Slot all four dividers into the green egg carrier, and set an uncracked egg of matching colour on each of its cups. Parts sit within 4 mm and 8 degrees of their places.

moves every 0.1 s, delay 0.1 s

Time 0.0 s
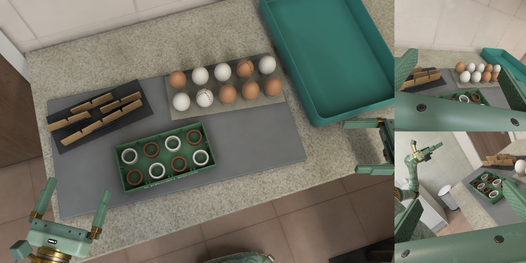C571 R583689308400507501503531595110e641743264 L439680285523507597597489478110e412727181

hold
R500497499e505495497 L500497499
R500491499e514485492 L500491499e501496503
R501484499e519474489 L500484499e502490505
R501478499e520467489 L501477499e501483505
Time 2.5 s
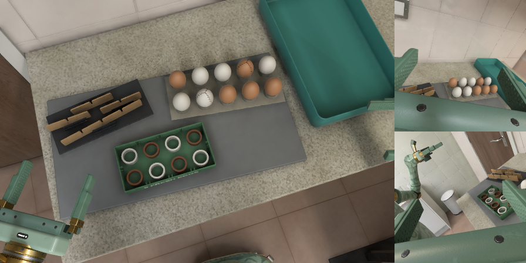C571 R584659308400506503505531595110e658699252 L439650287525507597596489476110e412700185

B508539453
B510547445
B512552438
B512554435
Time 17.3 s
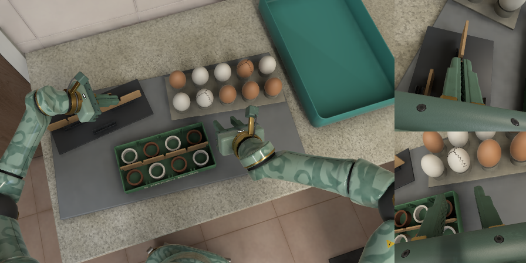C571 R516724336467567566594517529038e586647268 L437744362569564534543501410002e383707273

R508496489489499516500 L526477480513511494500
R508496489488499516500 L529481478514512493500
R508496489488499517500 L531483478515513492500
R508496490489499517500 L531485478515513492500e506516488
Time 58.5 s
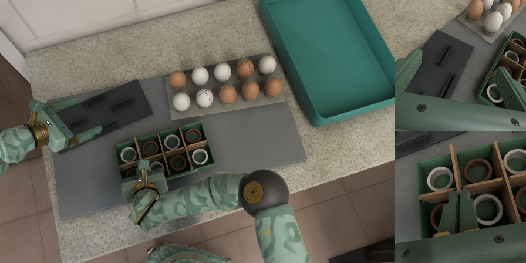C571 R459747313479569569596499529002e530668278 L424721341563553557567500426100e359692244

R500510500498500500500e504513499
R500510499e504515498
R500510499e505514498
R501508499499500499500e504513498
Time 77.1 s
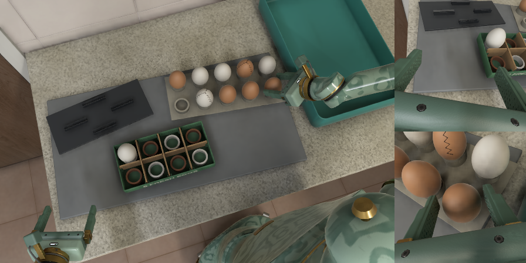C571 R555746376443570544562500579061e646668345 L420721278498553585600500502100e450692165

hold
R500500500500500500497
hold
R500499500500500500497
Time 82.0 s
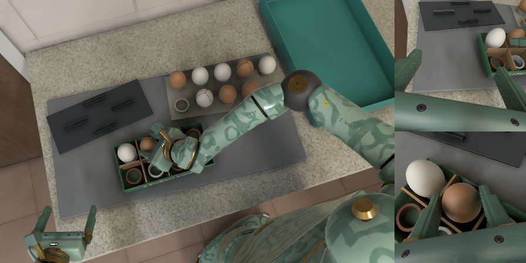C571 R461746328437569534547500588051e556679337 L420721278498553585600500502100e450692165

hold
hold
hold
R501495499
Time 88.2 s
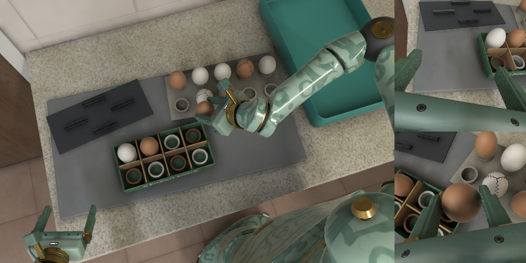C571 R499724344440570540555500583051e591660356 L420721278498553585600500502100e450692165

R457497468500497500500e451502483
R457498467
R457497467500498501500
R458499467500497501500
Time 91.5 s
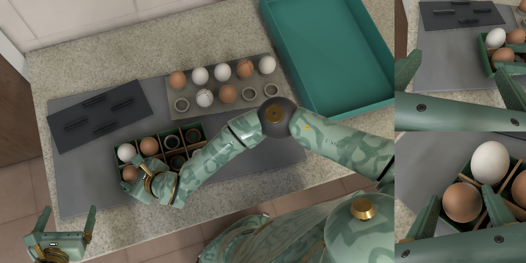C571 R449746306436569534547500588058e542680321 L420721278498553585600500502100e450692165

R503478503
R508472507
R518474515500501500500
R531483525500502499500e523481531
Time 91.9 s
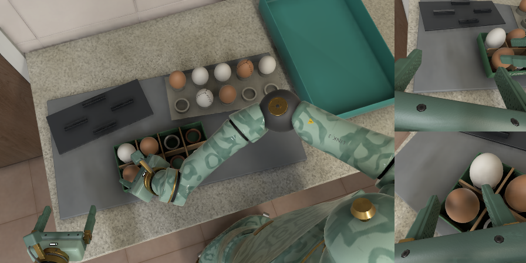C571 R451739307436569534547500588058e543675325 L420721278499553585600500502100e450692165

R540491533e530483535
R544495536500502500500
R543496536500502500500
R544497536500503500500
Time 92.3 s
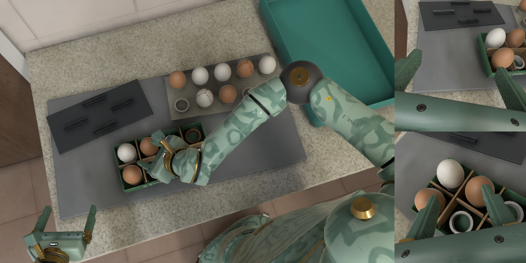C571 R465733319437569535549500587058e555669338 L420721278499553585600500502100e450692165

R543497536
R544498536500502499500
R543498536500502499500
R544498535500503500500
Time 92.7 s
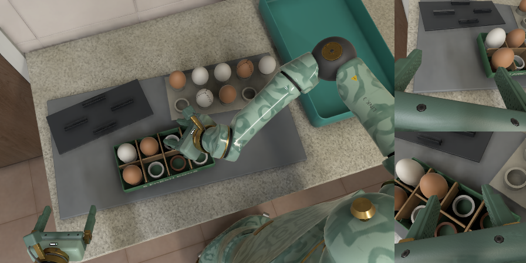C571 R483732334438569537551500586058e572666350 L420721278499553585600500502100e450692165

R543498534
R542499535500502500500
R542499535500502499500
R543499535500502499500
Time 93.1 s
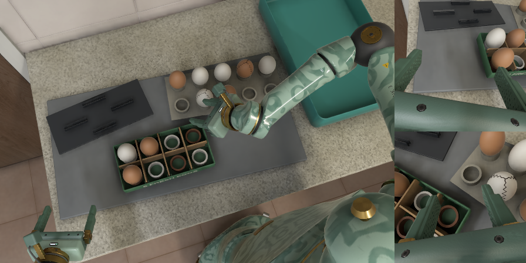C571 R500731349439569539554500584058e593663356 L420721278499553585600500502100e450692165

R543499535500502500500
R543499535500502500500
R543500534500502500500
R542499534500502500500
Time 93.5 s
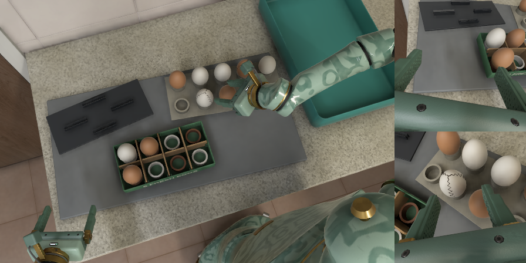C571 R520731366441569541556500583058e619660356 L420721278499553585600500502100e450692165

R542500534500502500500
R541501535500502500500
R542502535500502500500e536502486
R542502535500503500500e534506485
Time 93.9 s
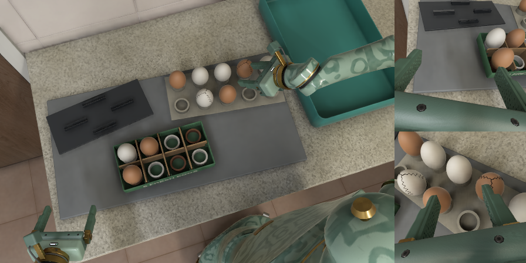C571 R535731378441569542558500581058e632659353 L420721278499553585600500502100e450692165

R539503531e529504486
R533505526500502499500e520505489
R521505518
R510503508500501500500
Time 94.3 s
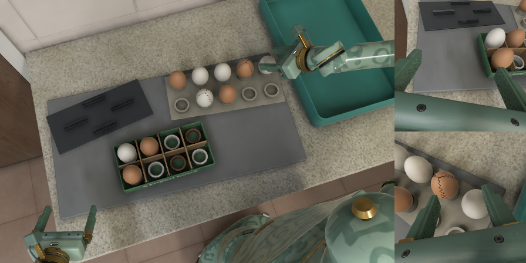C571 R551732391443569544560500580058e644661347 L420721278499553585600500502100e450692165

hold
hold
hold
R500500500
R499501500500500500503
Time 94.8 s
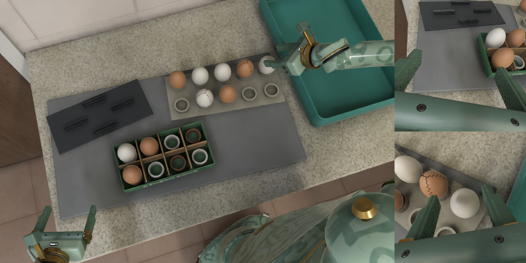C571 R554733393443569544561500579058e645662346 L420721278498553585600500502100e450692165

R497508502
R495515503
R495520503
R497520502
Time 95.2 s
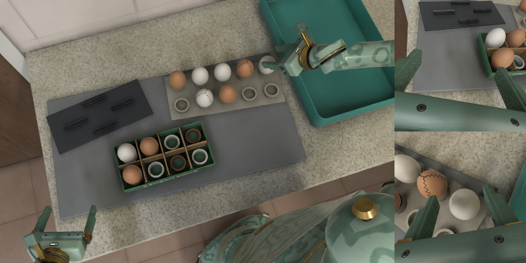C571 R552736394443569544561500579061e643663348 L420721278498553585600500502100e450692165

R498520500
R500519500
R500512500
hold
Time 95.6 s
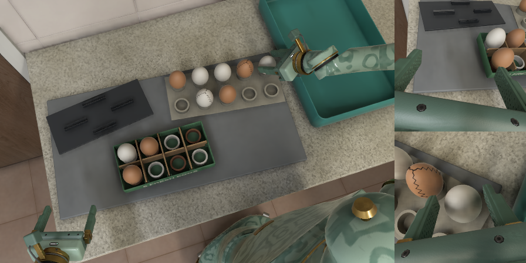C571 R551745395443569544561500579061e639668349 L420721278498553585600500502100e450692165

hold
hold
R501499500500500500497
R501499500500500500496
R500500500500500500497
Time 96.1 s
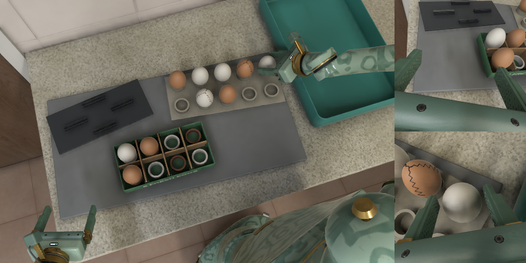C571 R551746395443569544561500579058e639668349 L420721278498553585600500502100e450692165

R500500499
R500500499500500500497
hold
R500499500500500500497
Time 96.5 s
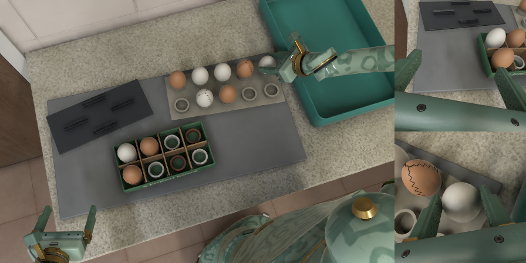C571 R551746395443569544561500579052e639668349 L420721278498553585600500502100e450692165

hold
R500494500
R500485500
R498475498
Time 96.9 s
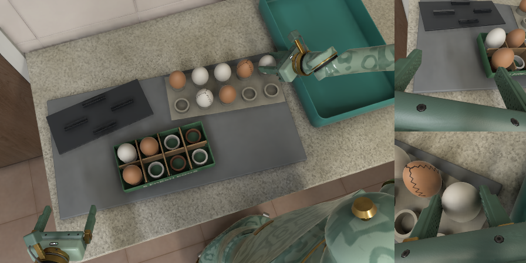C571 R551744395443569544561500579051e639668349 L420721278498553585600500502100e450692165

R494466494500499500500
R484466486500498500500
R472472477500497499500
R463481470500497500500
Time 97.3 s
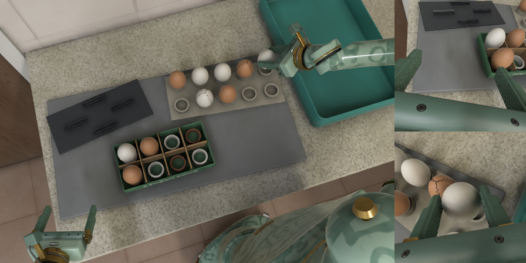C571 R547732391442569543560500580051e641662348 L420721278498553585600500502100e450692165

R459487467500498500500
R459490467500498500500
R459491466500497500500
R459493466e462499511
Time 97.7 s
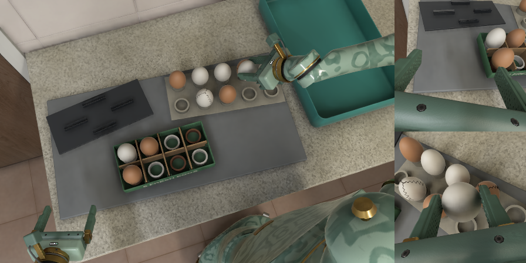C571 R530726378441570541557500582051e631661353 L420721278498553585600500502100e450692165

R459494465500497501500e459497510
R458495465e455498508
R460496466500498500500e455503505
R459495466500497500500e453503502
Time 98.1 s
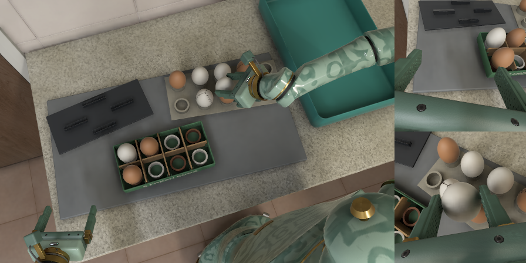C571 R513724363440569539554500584051e615661357 L420721278498553585600500502100e450692165

R460498466500497500500e451503499
R459499466500497500500
R459500466
R459500466500498501500
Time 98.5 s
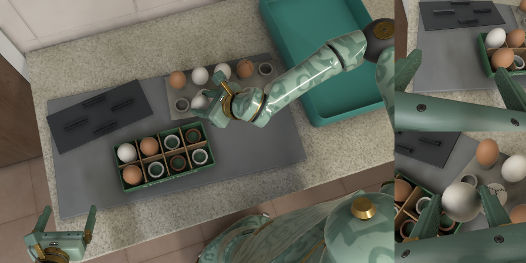C571 R496724349439570537551500586051e595661356 L420721278498553585600500502100e450692165

R460502466500497501500
R464505469
R472509475500498500500
R481508483500498500500
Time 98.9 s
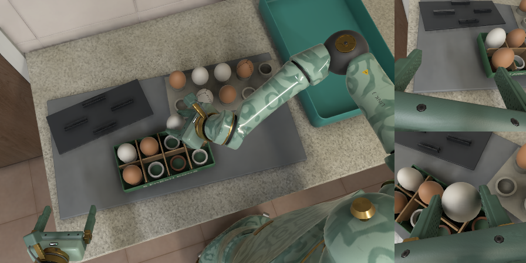C571 R480726335437570535549500587051e576664351 L420721278498553585600500502100e450692165

R492504492
hold
hold
hold
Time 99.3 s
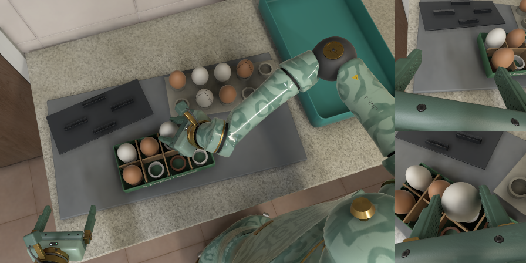C571 R477728332437570534547500588051e570666349 L420721278498553585600500502100e450692165

R500511500
R499522500
R500527500
R500526500
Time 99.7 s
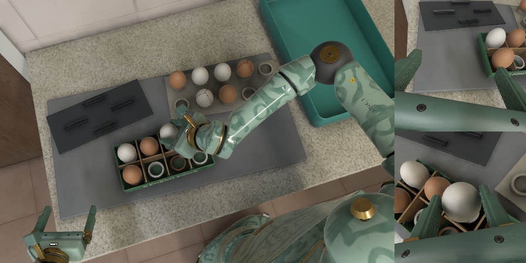C571 R476733332437570534547500588051e570669348 L420721278498553585600500502100e450692165

R501526499
R501525499
R501518499
R501511500
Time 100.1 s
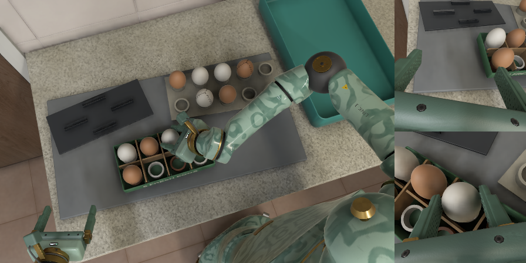C571 R476744333437570534547500588051e569677346 L420721278498553585600500502100e450692165

R501505500
hold
R500500500
hold
R499500500500500500507
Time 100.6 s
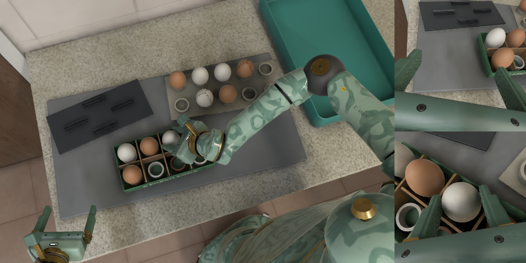C571 R477746332437570534547500588051e569679346 L420721278498553585600500502100e450692165

hold
hold
hold
R501498500
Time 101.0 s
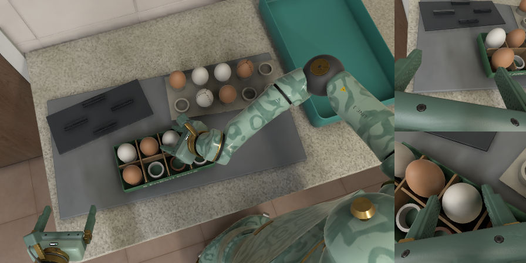C571 R476746333437570534547500588058e569679346 L420721278499553585600500502100e450692165

R501491500
R501482501
R504473505
R509470511500501500500
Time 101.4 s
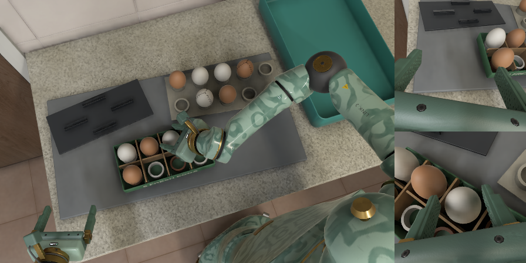C571 R477741333437570534547500588058e569677347 L420721278499553585600500502100e450692165

R517476522500502500500
R524486531500503500500
R528493536500503500500
R530495538500503500500
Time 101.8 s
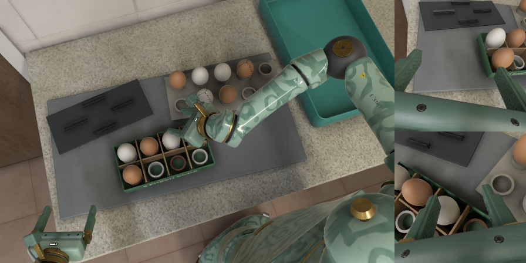C571 R486733345438570536550500586058e581669353 L420721278499553585600500502100e450692165

R529495538500504500500
R529496537500504500500
R529497537500503500500
R530498538501503500500
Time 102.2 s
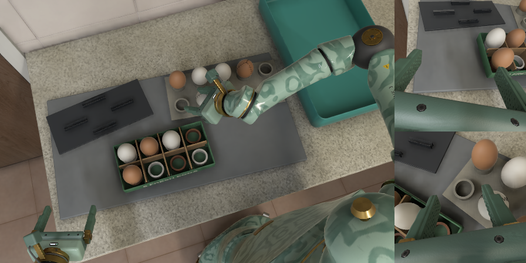C571 R496731358440570539554500584058e592666356 L420721278499553585600500502100e450692165

R530498538501503500500
R529500537500503500500
R528501537500503500500
R528502536500503500500
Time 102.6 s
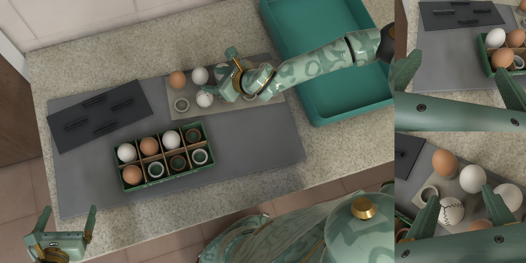C571 R508731374441569542558500582058e605664357 L420721278499553585600500502100e450692165

R525504532500504500500
R521507526
R512506515500502500500
R504502505
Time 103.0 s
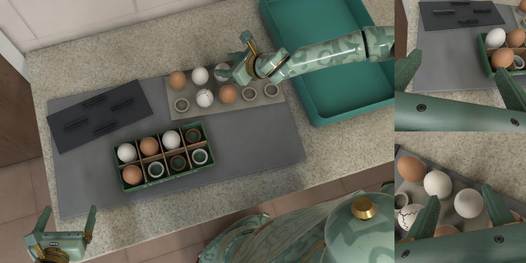C571 R518733387443569544561500579058e614664357 L420721278498553585600500502100e450692165

hold
hold
hold
R498507501500500500503
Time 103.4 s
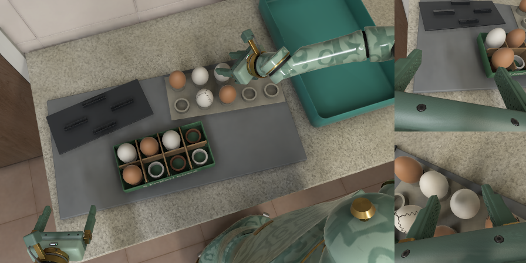C571 R518733387443569544561500579058e614664357 L420721278499553585600500502100e450692165

R495515503
R495520503
R497520502
R499520500
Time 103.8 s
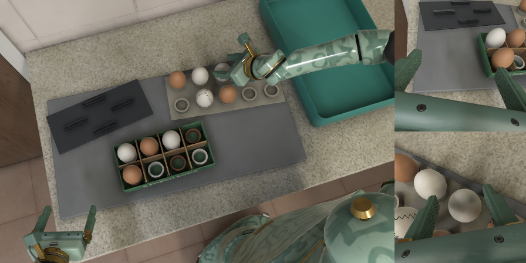C571 R516739388443569544561500579061e611667357 L420721278498553585600500502100e450692165

R500518500
R501512500
hold
hold
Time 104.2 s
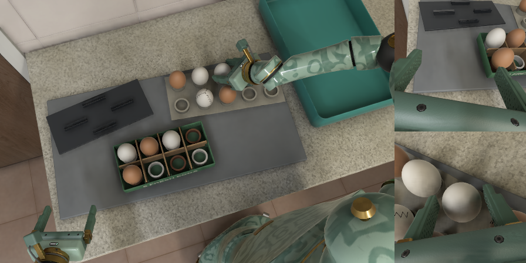C571 R516746388443569544561500579061e610672356 L420721278498553585600500502100e450692165

hold
R500499499500500499497
R500499499500500499496
R500499500500500500497
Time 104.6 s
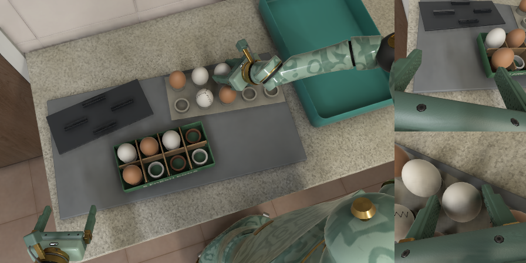C571 R516746388443570544561500579057e610672356 L420721278498553585600500502100e450692165

R501500500
R501500500500500500497
hold
R500499500500500500497
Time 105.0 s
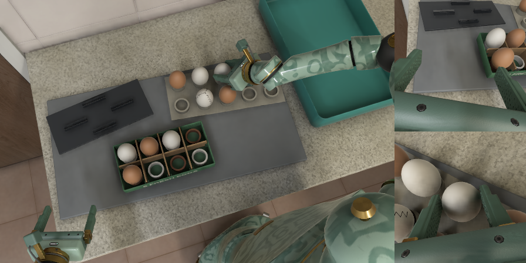C571 R516746388443570544561500579051e610672356 L420721278498553585600500502100e450692165

hold
R500494500
R500485500e502488501
R499474498e502480502
R496465494500499500500
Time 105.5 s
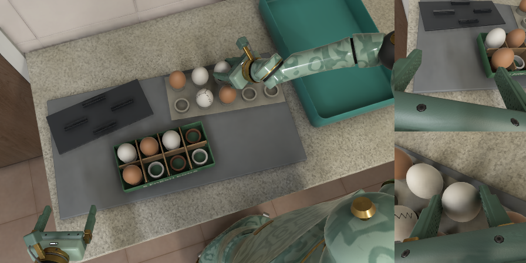C571 R516742388443570544561500579051e610670356 L420721278499553585600500502100e450692165

R490464484500498500500
R482470473500497500500
R475478463500497500500
R473484460500497500500
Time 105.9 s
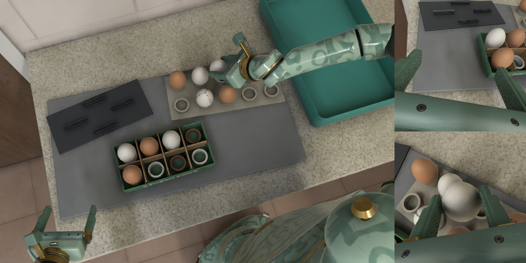C571 R511729380442569542559500581051e609661357 L420721278498553585600500502100e450692165

R472488459
R472491458500498500500
R472493457500497500500
R472493457500497500500
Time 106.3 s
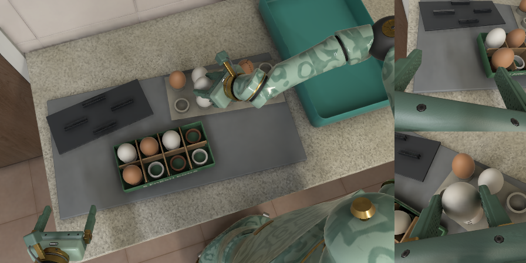C571 R499724363441570541556500583051e599660357 L420721278498553585600500502100e450692165

R472495457500497500500
R472495457
R472497457500498500500
R472498457500497500500
